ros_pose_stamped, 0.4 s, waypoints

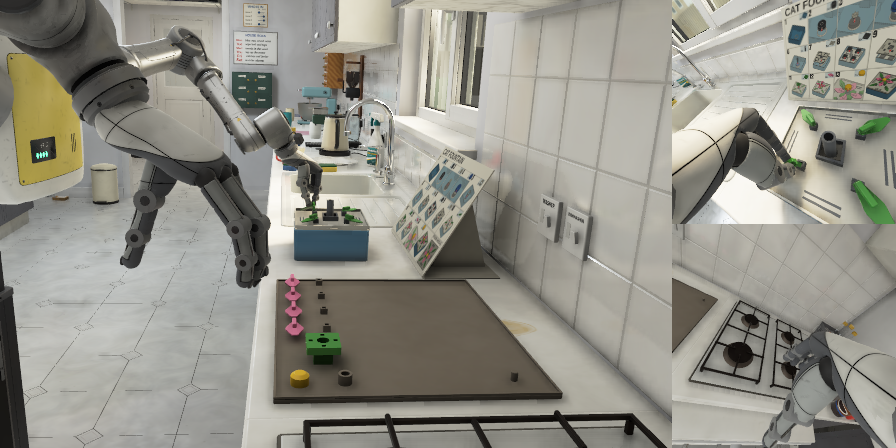R 546 -526 303, 0 0 -100, 98 -18 0, 104, tips 9 -10 133, 25 112 135, 6 113 135, -11 113 131. L 537 540 124, 11 -19 -98, -59 -80 9, 0, tips 17 -40 134, 18 -59 135, 7 -49 67, -11 -46 60. Base. Camera 712 -1043 479, -6 97 -25, 100 7 3
right_pose: {position: {x: 0.5463, y: -0.5256, z: 0.3026}, orientation: {x: 0.767, y: 0.642, z: 0.001, w: 0.001}}
right_gripper: {position: 0.1037}
right_thumb: {thumb_x: 0.0088, thumb_y: -0.0100, thumb_z: 0.1331}
right_index: {index_x: 0.0249, index_y: 0.1123, index_z: 0.1349}
right_middle: {middle_x: 0.0065, middle_y: 0.1127, middle_z: 0.1353}
right_ring: {ring_x: -0.0114, ring_y: 0.1131, ring_z: 0.1313}
left_pose: {position: {x: 0.5370, y: 0.5395, z: 0.1241}, orientation: {x: 0.945, y: -0.307, z: 0.083, w: 0.074}}
left_gripper: {position: 0.0000}
left_thumb: {thumb_x: 0.0169, thumb_y: -0.0403, thumb_z: 0.1337}
left_index: {index_x: 0.0176, index_y: -0.0590, index_z: 0.1350}
left_middle: {middle_x: 0.0072, middle_y: -0.0488, middle_z: 0.0675}
left_ring: {ring_x: -0.0109, ring_y: -0.0462, ring_z: 0.0604}
base: {forward: 0.0000, left: 0.0000, turn_left: 0.000}

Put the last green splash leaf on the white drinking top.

right_pose: {position: {x: 0.5474, y: -0.5249, z: 0.3025}, orientation: {x: 0.767, y: 0.642, z: 0.001, w: 0.001}}
right_thumb: {thumb_x: 0.0088, thumb_y: -0.0099, thumb_z: 0.1331}
right_index: {index_x: 0.0249, index_y: 0.1122, index_z: 0.1349}
right_middle: {middle_x: 0.0065, middle_y: 0.1127, middle_z: 0.1354}
left_pose: {position: {x: 0.5408, y: 0.5340, z: 0.1235}, orientation: {x: 0.950, y: -0.311, z: 0.021, w: -0.007}}
left_gripper: {position: 0.0003}
left_thumb: {thumb_x: 0.0164, thumb_y: -0.0544, thumb_z: 0.1287}
left_index: {index_x: 0.0202, index_y: -0.0458, index_z: 0.1299}
left_middle: {middle_x: 0.0072, middle_y: -0.0488, middle_z: 0.0673}
left_ring: {ring_x: -0.0109, ring_y: -0.0454, ring_z: 0.0609}
base: {forward: -0.0002, left: 0.0000, turn_left: 0.000}
